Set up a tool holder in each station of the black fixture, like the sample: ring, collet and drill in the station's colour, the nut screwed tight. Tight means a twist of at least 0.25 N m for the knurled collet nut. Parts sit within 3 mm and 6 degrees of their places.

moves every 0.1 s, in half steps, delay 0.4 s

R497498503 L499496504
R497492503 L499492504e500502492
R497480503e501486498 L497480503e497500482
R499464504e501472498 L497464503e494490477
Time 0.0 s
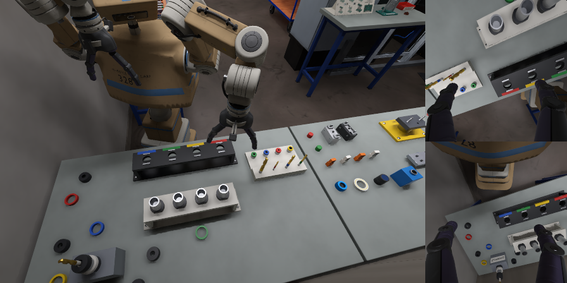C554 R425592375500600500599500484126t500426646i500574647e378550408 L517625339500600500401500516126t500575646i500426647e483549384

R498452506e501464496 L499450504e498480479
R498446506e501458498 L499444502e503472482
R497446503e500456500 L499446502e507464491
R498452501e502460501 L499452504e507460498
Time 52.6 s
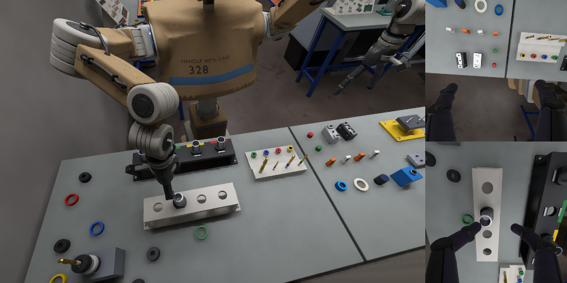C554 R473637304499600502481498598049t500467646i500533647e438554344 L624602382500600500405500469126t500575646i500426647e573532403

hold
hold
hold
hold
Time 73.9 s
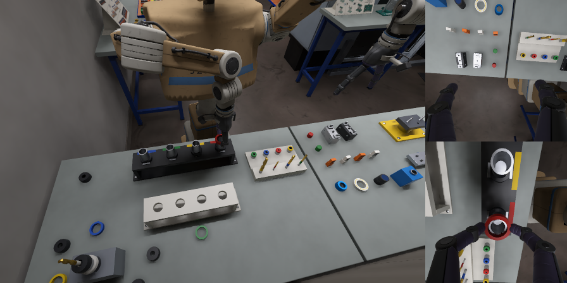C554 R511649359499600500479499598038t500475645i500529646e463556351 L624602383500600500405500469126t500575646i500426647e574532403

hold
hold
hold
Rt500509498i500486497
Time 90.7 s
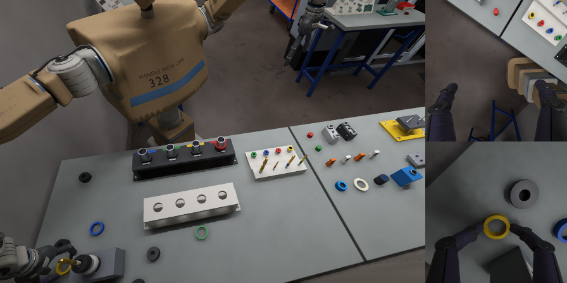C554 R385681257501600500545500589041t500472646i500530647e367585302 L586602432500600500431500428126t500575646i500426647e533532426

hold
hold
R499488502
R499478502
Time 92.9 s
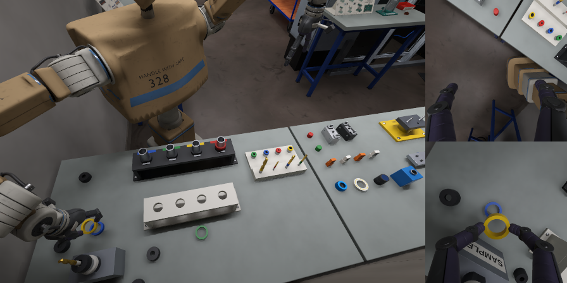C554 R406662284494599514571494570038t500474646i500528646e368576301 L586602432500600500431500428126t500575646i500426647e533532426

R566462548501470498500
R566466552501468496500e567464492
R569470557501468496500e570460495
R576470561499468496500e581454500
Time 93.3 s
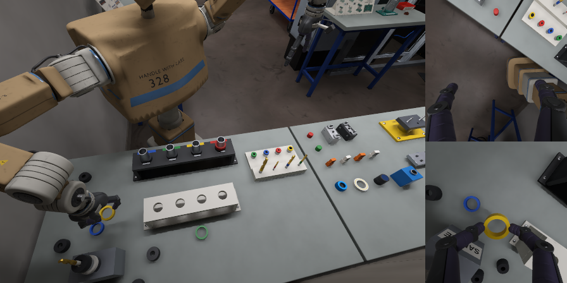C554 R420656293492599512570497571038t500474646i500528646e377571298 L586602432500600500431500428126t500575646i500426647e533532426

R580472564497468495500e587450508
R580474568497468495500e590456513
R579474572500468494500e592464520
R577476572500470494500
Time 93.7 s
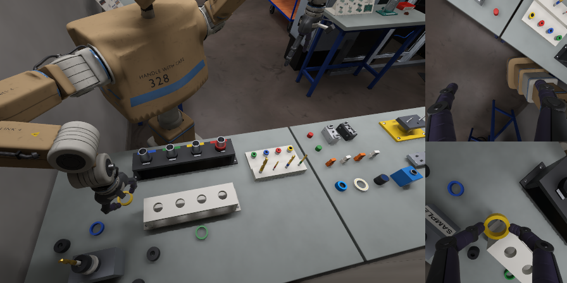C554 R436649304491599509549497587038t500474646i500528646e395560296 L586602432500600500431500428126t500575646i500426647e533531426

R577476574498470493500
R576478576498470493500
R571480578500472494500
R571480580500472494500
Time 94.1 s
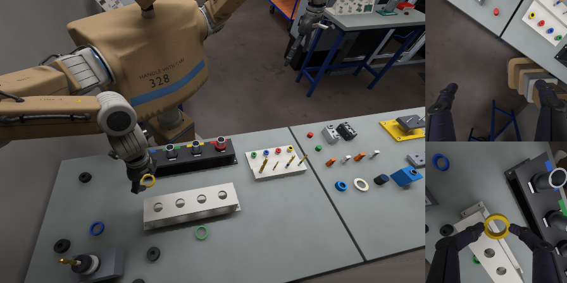C554 R453643318492600505528498596038t500474646i500528646e414551300 L586602432500600500431500428126t500575646i500426647e533531426

R568482584500470492500e575482552
R562488582500472492500
R555496576500474494500
R544504564500480494500
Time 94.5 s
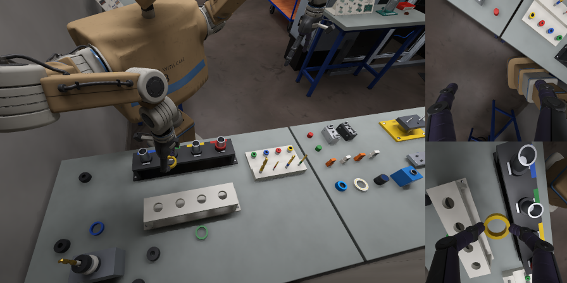C554 R468640332495600502509499600038t500474646i500528646e428548306 L587602432500600500431500428126t500575646i500426647e533531426

R529514544501486496500
R512520522501492496500
R502512507
R498502501
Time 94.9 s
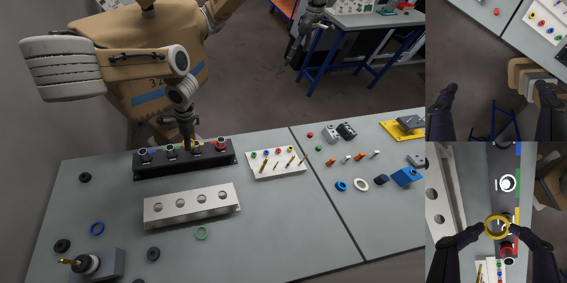C554 R483638351499600500486500599038t500474646i500528646e447546320 L587602433500600500431500428126t500575646i500426647e533531426

hold
hold
hold
hold
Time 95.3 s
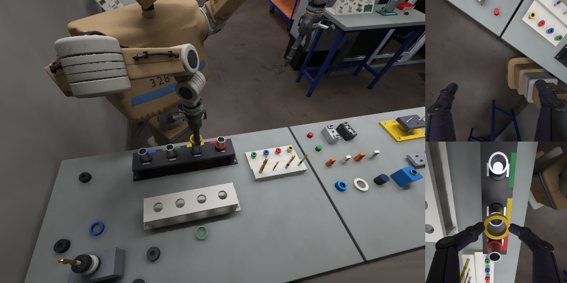C554 R487641355501600500481500598038t500474646i500528646e450548321 L587602433500600500431500428126t500575646i500426647e533531426

R494498498
R492500498
R494500498
hold
hold
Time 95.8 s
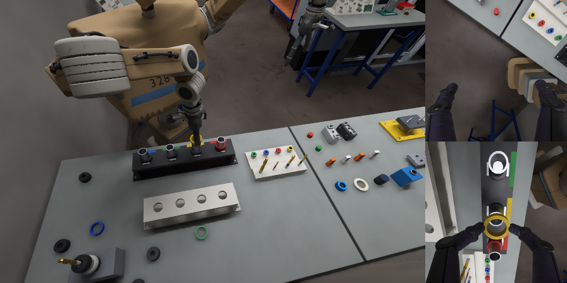C554 R487641355501600501481500598038t500474646i500528646e450548321 L587602433500600500431500428126t500575646i500426647e533531426

R498510499501500502500
R498522499
R498526501
R498524501
R496534501
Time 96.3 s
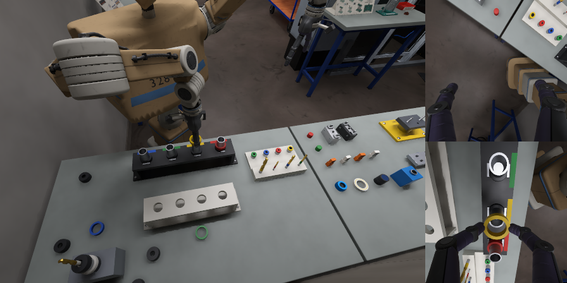C554 R486642355501600501481500598038t500474646i500528646e450549320 L587602433500600500431500428126t500575646i500426647e533531426

R496542499
R496540499
R498530499e510518501
R498514501
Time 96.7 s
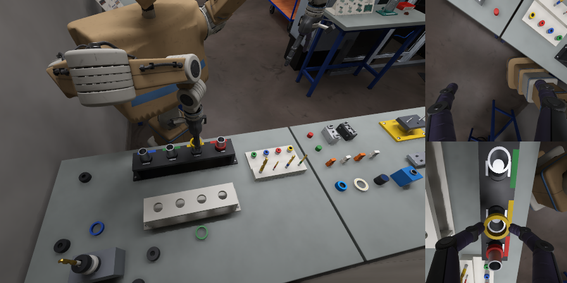C554 R487648355500600501481499598038t500474646i500528646e453553320 L587602433500600500431500428126t500575646i500426647e533531426

hold
R496498501
hold
Rt500513496i500480494
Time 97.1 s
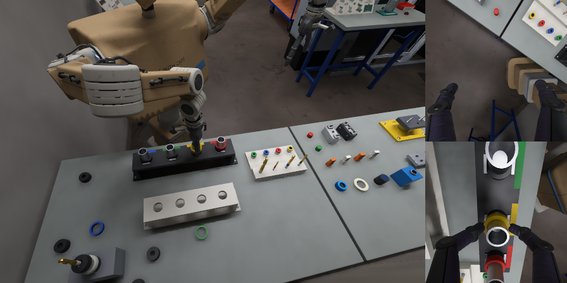C554 R487656355500600501481499598038t500474646i500528646e455557320 L587602433500600500431500428126t500575646i500426647e533531426

Rt500504499i500493499
Rt500499500i500501500
Rt500497500i500503500
Rt500495500i500505500
Rt500493500i500506500
Rt500495500i500504500
Ri500502500
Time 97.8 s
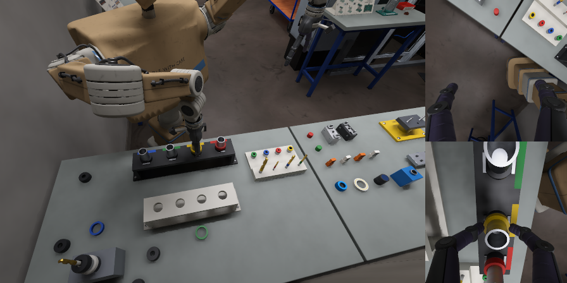C554 R486656355500600501481499598041t500472646i500529647e455558320 L587602433500600500431500428126t500575646i500426647e533531426

hold
hold
R498480499500502500500t500498500i500501500
R497458497500506500500
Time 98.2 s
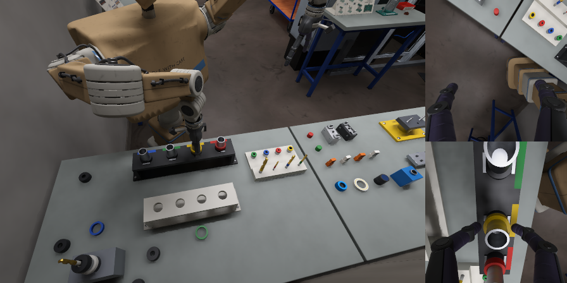C554 R486656355500600501481499598052t500466646i500534646e455558320 L587602433500600500431500428126t500575646i500426647e533531426

R497436489500516500500
R498422477500526500500
R501432451500532500500
R504458428500532500500
R505486414500534500500
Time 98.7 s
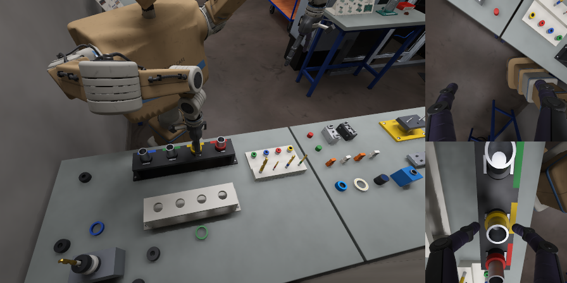C554 R486651354500600501484499599054t500464646i500535646e452553319 L587602433500600500431500428126t500575646i500426647e533531426

R506510412499536502500e478512473
R505522414499536502500e486520477
R505524416498536499500e488524478
R504526418498538499500
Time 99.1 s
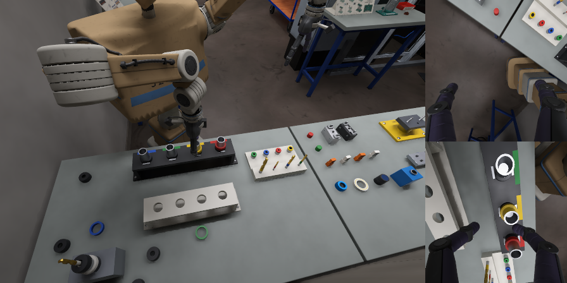C554 R488639342501600501508499600055t500464646i500535646e443549314 L587602433500600500431500428126t500575646i500426647e533532426

R505526416498538499500
R505526416498536499500
R507526417498536499500
R507526415498538499500
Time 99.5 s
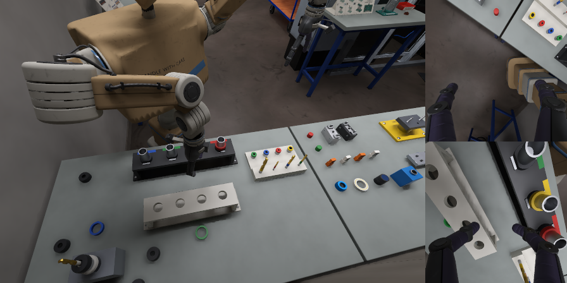C554 R489643326500600502531498595055t500464646i500535646e440552310 L587602432500600500431500428126t500575646i500426647e533532426

R505528414498538499500
R505536414498536499500
R506548419498536499500
R506562435498534499500
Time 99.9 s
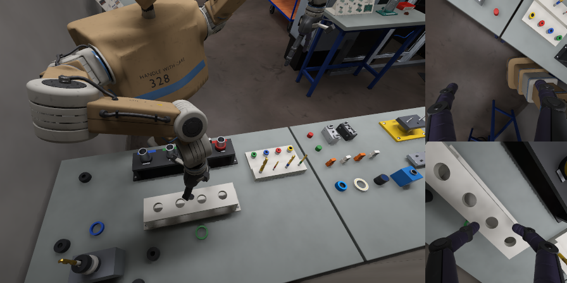C554 R491650306500600501559499581055t500464646i500535646e440560306 L587602432500600500431500428126t500575646i500426647e533532426

R503572453498530499500
R501564475496520499500
R500546494496510499500
R499522502499504498500
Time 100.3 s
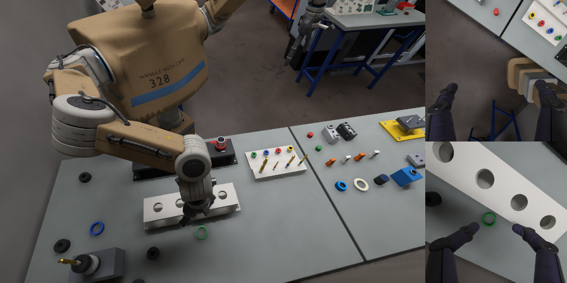C554 R492658289500600502576499565055t500464646i500535646e443567306 L587602432500600500431500428126t500575646i500426647e532531426

hold
hold
hold
hold
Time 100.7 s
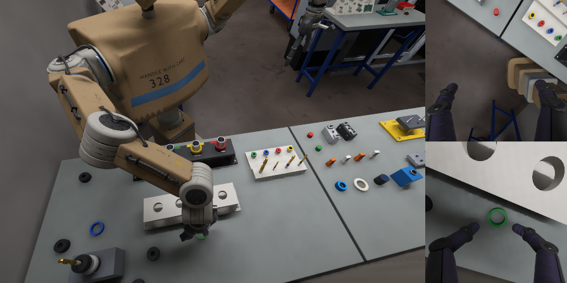C554 R493672282500600501586500551055t500464646i500535646e448579307 L587602432500600500431500428126t500575646i500426647e532531426

R497498503
R496498505
hold
R496496505
hold
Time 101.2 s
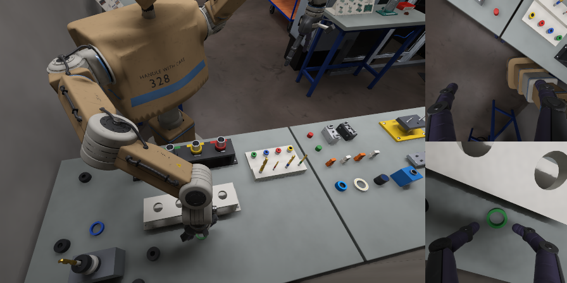C554 R493672282500600501586499551055t500464646i500535646e448579307 L587602432500600500431500428126t500575646i500426647e532531426

hold
hold
R498510501
R498522501
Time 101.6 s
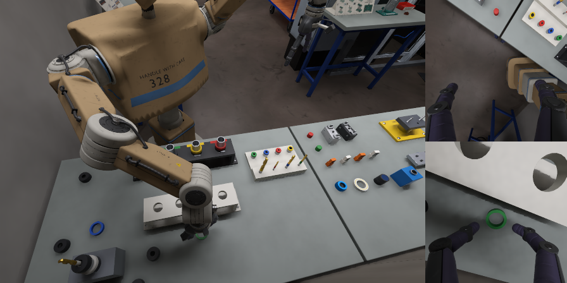C554 R493672283500600501586499551055t500464646i500535646e447579307 L587602432500600500431500428126t500575646i500426647e532531426

R498530501498500501500
R498534501e517542515
R498530501
R495522503
R498510501
